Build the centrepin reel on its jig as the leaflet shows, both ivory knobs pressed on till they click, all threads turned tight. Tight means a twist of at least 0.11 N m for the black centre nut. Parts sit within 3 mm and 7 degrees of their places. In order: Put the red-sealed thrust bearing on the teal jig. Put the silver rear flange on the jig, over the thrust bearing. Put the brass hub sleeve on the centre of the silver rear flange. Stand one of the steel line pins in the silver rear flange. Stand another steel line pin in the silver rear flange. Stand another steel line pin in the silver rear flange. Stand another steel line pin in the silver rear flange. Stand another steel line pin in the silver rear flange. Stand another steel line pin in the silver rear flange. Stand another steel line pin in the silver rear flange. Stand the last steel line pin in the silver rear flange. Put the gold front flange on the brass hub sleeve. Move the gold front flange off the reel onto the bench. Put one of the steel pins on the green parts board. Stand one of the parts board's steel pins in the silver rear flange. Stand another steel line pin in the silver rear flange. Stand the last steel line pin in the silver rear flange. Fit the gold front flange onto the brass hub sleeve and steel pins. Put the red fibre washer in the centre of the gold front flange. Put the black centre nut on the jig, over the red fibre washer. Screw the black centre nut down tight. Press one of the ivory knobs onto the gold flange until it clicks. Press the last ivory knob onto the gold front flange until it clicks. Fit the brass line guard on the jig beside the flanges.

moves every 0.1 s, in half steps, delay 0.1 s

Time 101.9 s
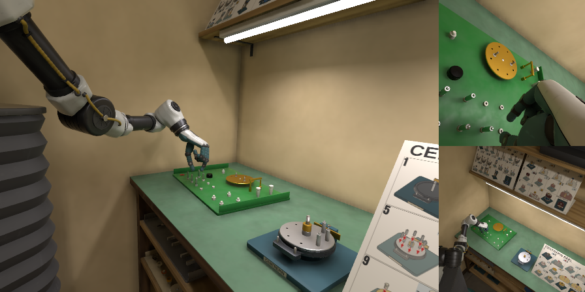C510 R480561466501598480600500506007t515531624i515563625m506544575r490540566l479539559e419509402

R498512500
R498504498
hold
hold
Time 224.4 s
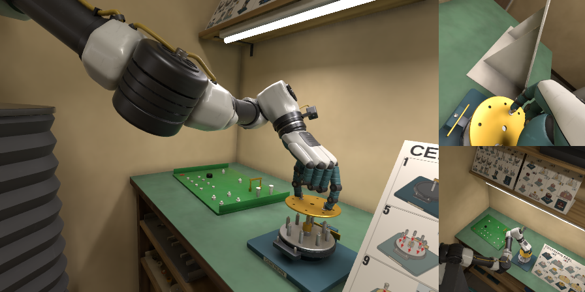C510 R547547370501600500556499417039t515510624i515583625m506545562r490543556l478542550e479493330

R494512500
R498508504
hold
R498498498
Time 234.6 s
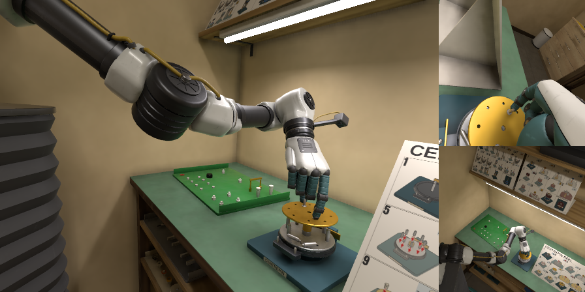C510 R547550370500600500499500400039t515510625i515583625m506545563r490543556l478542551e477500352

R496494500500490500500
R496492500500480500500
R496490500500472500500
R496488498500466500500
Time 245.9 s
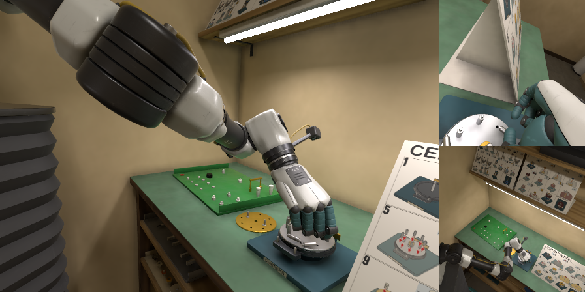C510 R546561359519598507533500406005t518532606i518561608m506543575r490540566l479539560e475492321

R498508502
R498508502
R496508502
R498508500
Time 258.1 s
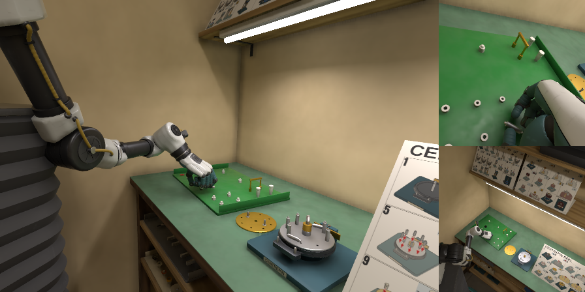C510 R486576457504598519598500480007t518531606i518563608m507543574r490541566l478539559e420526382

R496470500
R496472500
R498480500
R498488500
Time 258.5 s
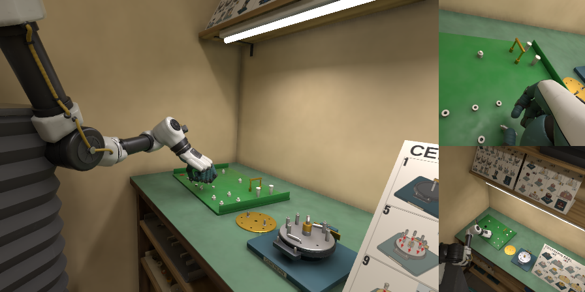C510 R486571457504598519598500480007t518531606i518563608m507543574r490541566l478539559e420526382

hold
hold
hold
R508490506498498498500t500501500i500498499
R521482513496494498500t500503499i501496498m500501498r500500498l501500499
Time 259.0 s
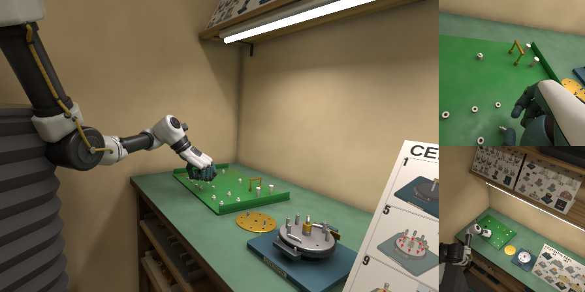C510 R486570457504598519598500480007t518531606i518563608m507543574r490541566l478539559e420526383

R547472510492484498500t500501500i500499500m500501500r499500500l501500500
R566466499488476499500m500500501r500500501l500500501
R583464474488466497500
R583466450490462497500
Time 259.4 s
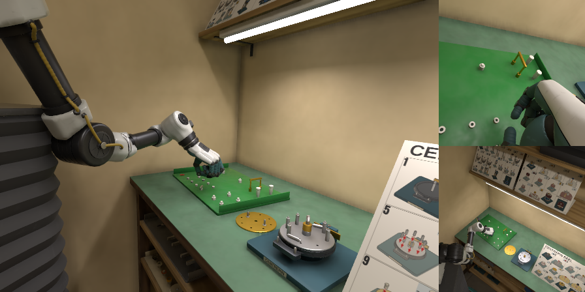C510 R496565458503599514600498492005t518533606i518562608m507543574r490540566l479539559e430524383

R578474428490460497500
R574476420492458496500
R569482412494458498500
R569482406496458498500
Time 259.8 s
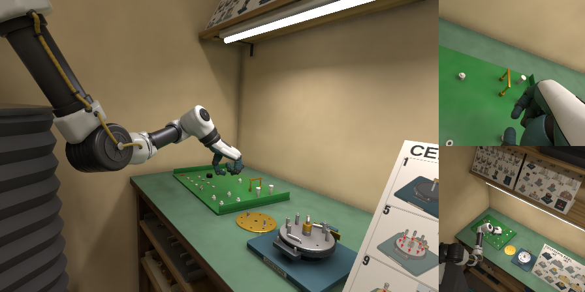C510 R512561444502600508598497519005t518532606i518562608m507543574r490541566l478539560e444524366

R567484402496458498500
R565486400496458498500
R565488398496458498500
R565488396496458498500
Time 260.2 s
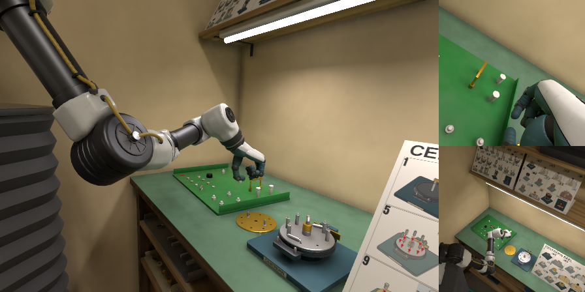C510 R525559425501600505589497546005t518532606i518562608m507543574r490541566l478539560e463513339

R563488397496458500500
R563488397496458500500
R561488399496460500500
R559488403498462500500
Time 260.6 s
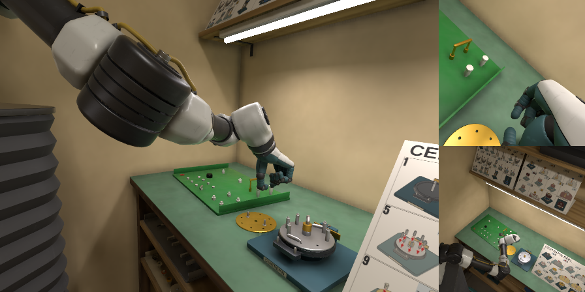C510 R538558405501600502572498569005t518532606i518562608m507543574r490541566l478539560e479485319

R546488425498470500500
R531490450500480500500
R516492469500486500500
R514492469498488500500
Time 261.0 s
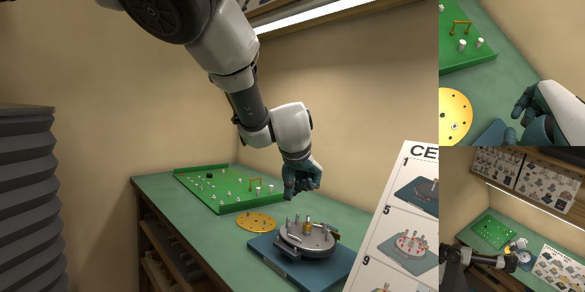C510 R547557391500600502558498582005t518532606i518562608m507543574r490541566l478539560e487464321

R514492469498490500500
R514492469498490500500
R514492467498488500500
R518494459498484500500
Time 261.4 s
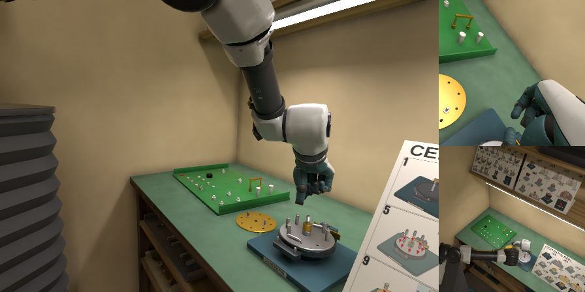C510 R551556385501600501552499586005t518532606i518562608m507543574r490541566l478539560e489458325

R525498451498480500500
R520508455498480502500
R507516476
R498516492
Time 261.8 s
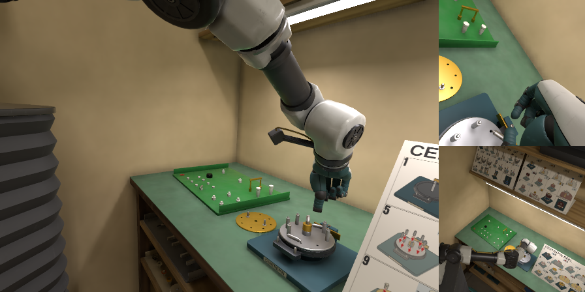C510 R556558377500600500541500591005t518532606i518562608m507543574r490541566l478539560e487468323

R496510498
R496502500
hold
hold
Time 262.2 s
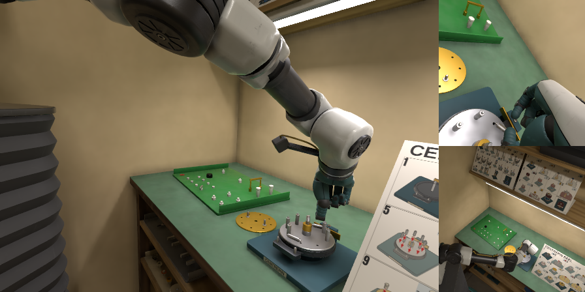C510 R556560377500600500540500591005t518532606i518562608m507543574r490541566l478539560e486472323

hold
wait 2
R494494500
hold
hold
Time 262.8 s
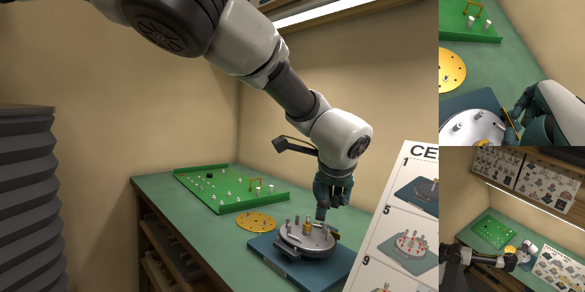C510 R556560376500600500541500591005t518532606i518562608m507543574r490541566l478539560e486471322

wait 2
R494500502
R494504504
R496508502
R498506502
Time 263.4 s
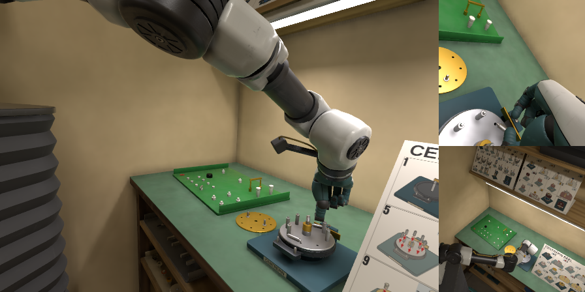C510 R556561377500600500541500591005t518532606i518562608m507543574r490541566l478539560e485474323

R496508500
R496508500
R496508500
R496508500
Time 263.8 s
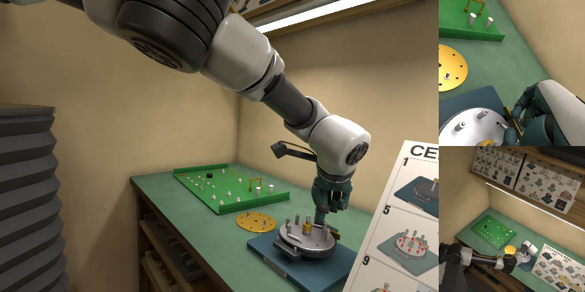C510 R556564377500600500541500591005t518532606i518562608m507543574r490541566l478539560e484478323

R496508500500498498500
R496508500
R496506502
R496504500
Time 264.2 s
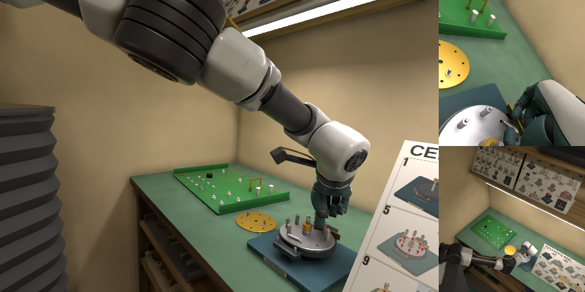C510 R556566377500600500540500592005t518532606i518562608m507543574r490541566l478539560e483481324

R496504500
R496502500
R496502500
R496500500
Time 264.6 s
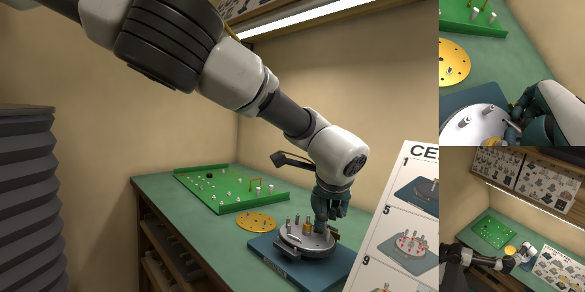C510 R556568377500600500540500592005t518532606i518562608m507543574r490541566l478539560e483482325

hold
R496496500
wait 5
Rt500505500i501496501
hold
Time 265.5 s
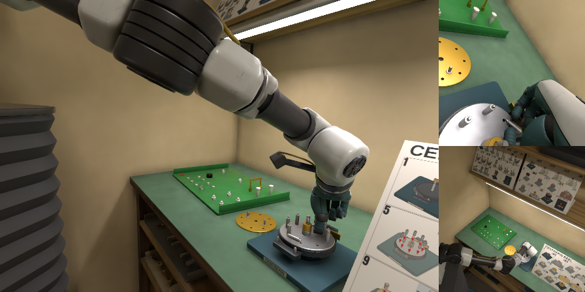C510 R556568377500600500540500592005t518533606i518561607m507543574r490541566l478539560e483482325

Ri500495500
Ri500495500
Ri500495500
Rt500498499i500499499l500500499
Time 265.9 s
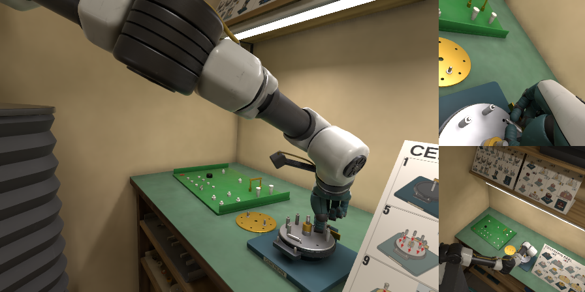C510 R556568377500600500540500592000t518537606i519556608m507543574r490541566l478539560e483482325

Rt500501498i500498498m500500497r500500497l501500498
Rl501500497
Rt500504499i500497500m500500497r500500497
R496496500m500500497r500500497l500500497
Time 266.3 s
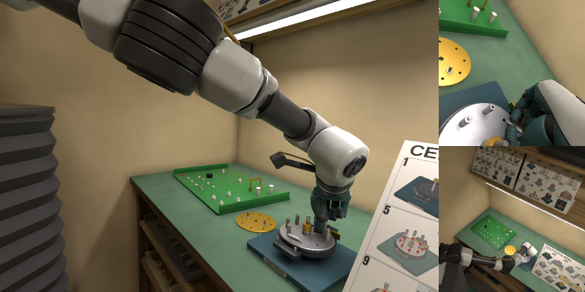C510 R556568377500600500540500592000t518536605i519555607m507543571r490540563l479539557e483482325

R496498500m500500497r500500497
Rt501504499i501497499m500500497r500500497l500501498
R496498500m500500497r500501498
Rm500501498l500501499
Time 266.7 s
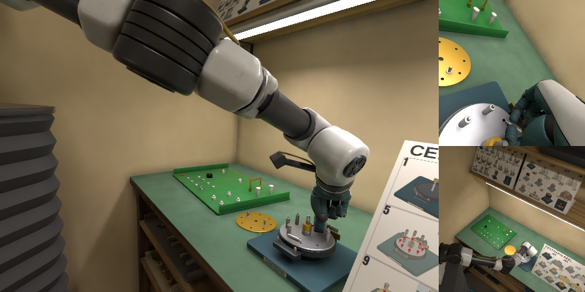C510 R556568377501600500540500592000t518537606i519554608m507543567r490540560l479540554e483483325

hold
hold
R496492502
R496488500
R496482500r499501499l500501499
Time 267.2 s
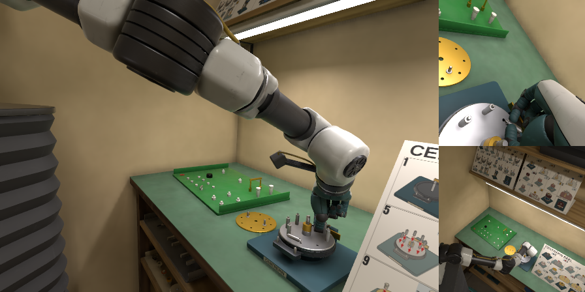C510 R556568377500600500540500592000t518537606i519555608m507544566r490541559l479540554e483482325

R496478500t500504498i500495497m500500499r499501498
R496474502
R496470500m500500498r500501498l500501498
R496466500
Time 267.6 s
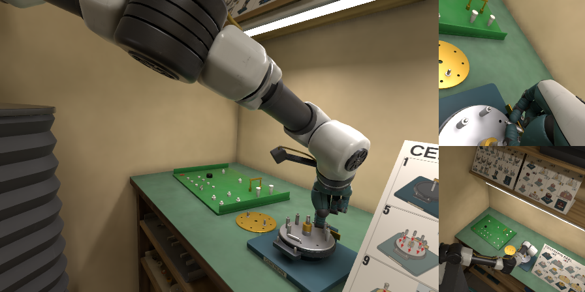C510 R556564377500600500540500592000t518537606i519555608m507544565r490542558l478541553e484477323

R496466500
hold
R496488502
Rm500501499r500500499
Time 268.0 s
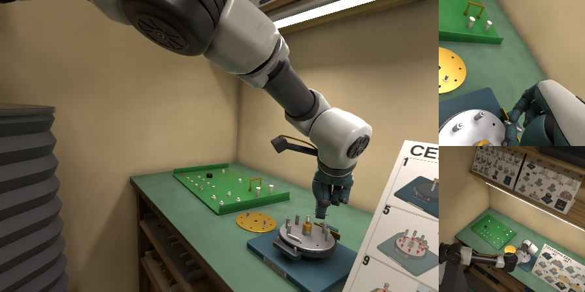C510 R556560377501600500540500592000t518537606i519555608m507544564r490543556l478542551e486471322

hold
hold
R494482500500502500500
R490474509
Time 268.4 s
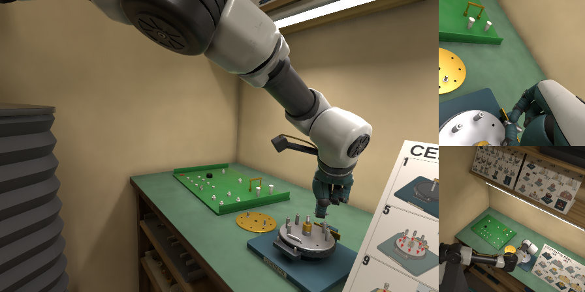C510 R556560377500600500540500592000t518537606i519555608m507545563r490543556l478542551e486470322

R484472529500508500500
R473480552500516500500
R467486564500518500500
R465494564500516500500
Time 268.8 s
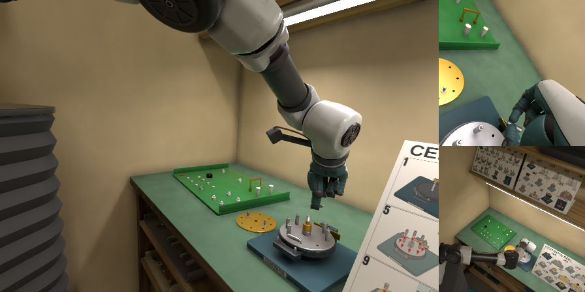C510 R553556383500600500546500589000t518537606i519555608m507545563r490543556l478542551e488463323

R469498560500516500500
R471502558500516500500
R468502568502520498500
R460506584502524498500
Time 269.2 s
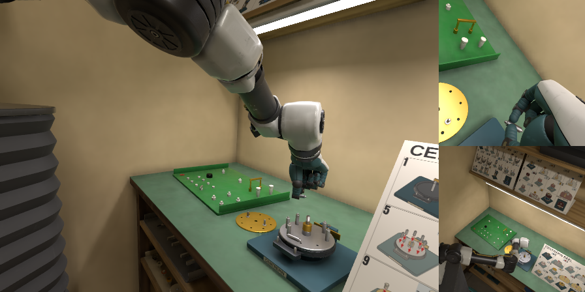C510 R548557395499600499555501583000t518537606i519555608m507545563r490543556l478542551e483479321

R453508597500530498500
R447510605500532498500
R443512605500532498500
R441512605500532498500
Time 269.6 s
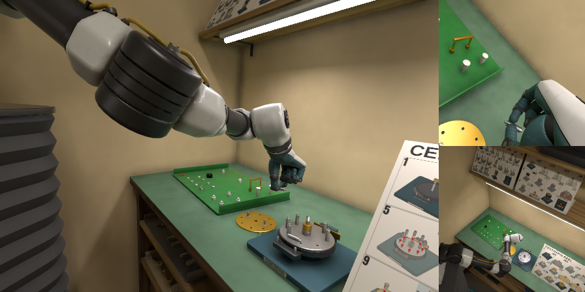C510 R539559414500600500571500571000t518537606i519555608m507545563r490543556l478542551e471504335

R439512599500534498500
R435512598500534500500
R431514594498536500500
R429514590498536498500
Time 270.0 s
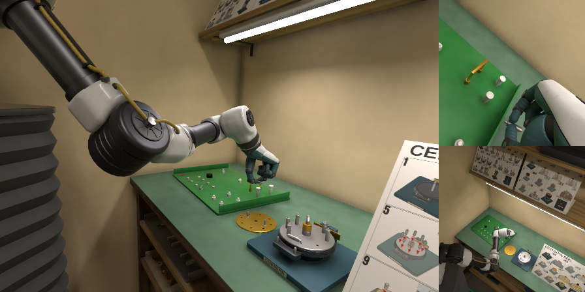C510 R527562433499600501585500553000t518537606i519555608m507545563r490543556l478542551e457519358

R420514586500538498500
R416514581500538498500
R414514573500538498500
R414516569500538500500
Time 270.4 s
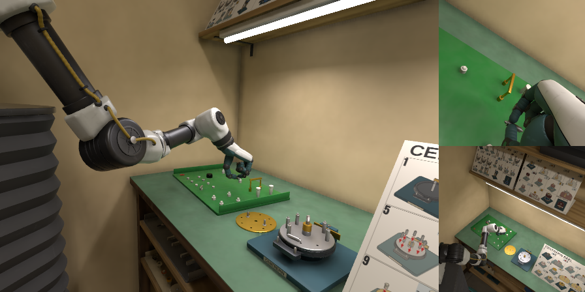C510 R512565450500600500595500530000t518537606i519555608m507545563r490543556l478542551e440523378

R421520560500534500500
R433522552500528500500
R454524532498520498500
R477522515
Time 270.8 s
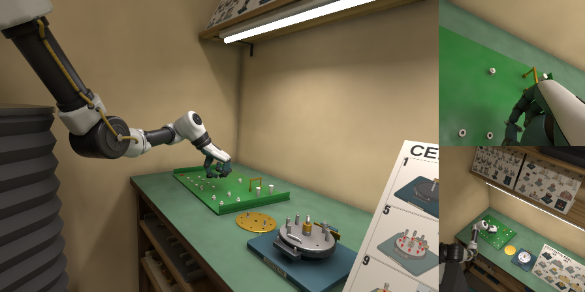C510 R498569462500600500600500509000t518537606i519555608m507545563r490543556l478542551e430520391

R494518502
R500510498
R498502500502500500500
R498498500
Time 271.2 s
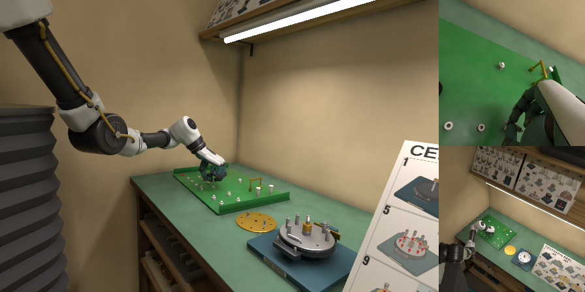C510 R496573463501600500600499506000t518537606i519555608m507545563r490543556l478542551e429520392

hold
hold
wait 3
R498498496
hold
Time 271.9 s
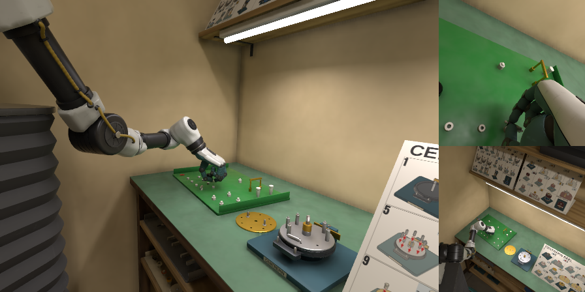C510 R496573463500600500600500506000t518537606i519555608m507545563r490543556l478542551e429520392

hold
hold
R500496500
R500498500
R500502500
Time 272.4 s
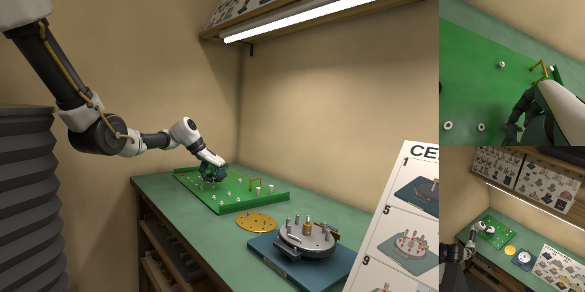C510 R496573463500600500600500506000t518537606i519555608m507545563r490543556l478542551e430520392

R498504500
R498506500
R498506500
R496508498
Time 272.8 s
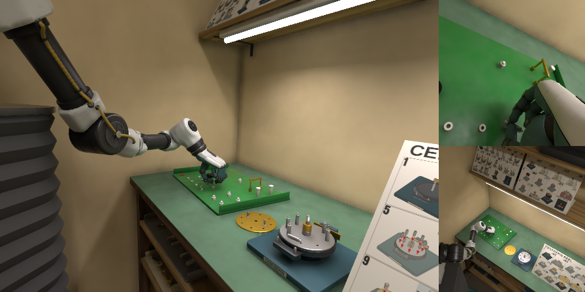C510 R497575463500600500600500506000t518537606i519555608m507545563r490543556l478542551e430520392

R498506498
R498506498
R498504500
R498496498t501504499
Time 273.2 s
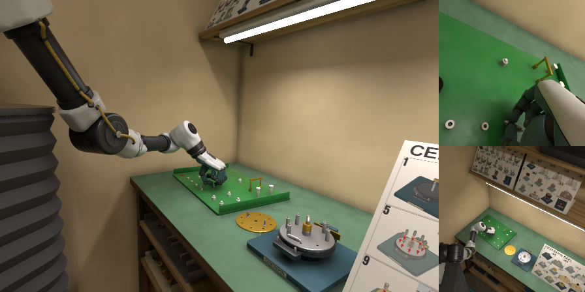C510 R497577463501600500600499506000t518537606i519555608m507545563r490543556l478542551e430520392

hold
R498496498
hold
hold
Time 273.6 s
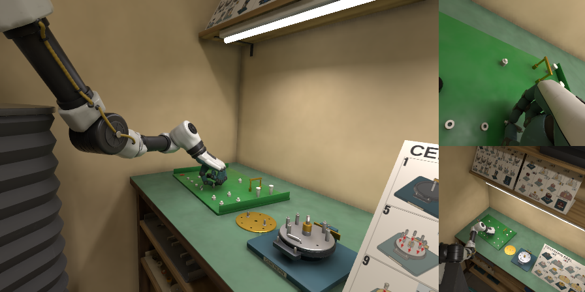C510 R497577463500600500600500506000t518537606i519554608m507545563r490543556l478542551e430520392

hold
Rt501503499i501496498
Rt500501499i500499499
Rt500499500i500501500
Rt500496500i500503500
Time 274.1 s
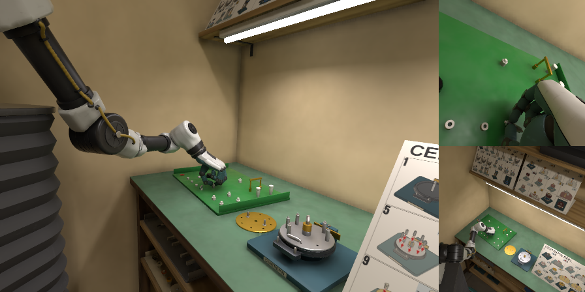C510 R497577463500600500600500506000t518536606i519555608m507545563r490543556l478542551e430520392

Rt500494502i499505500
Rt500493501i499508500m500499505r500500503l501498503
Rt500497500i499506500m500498507r500499504l500499503
Rt500500499m500498508r500498507l500498505
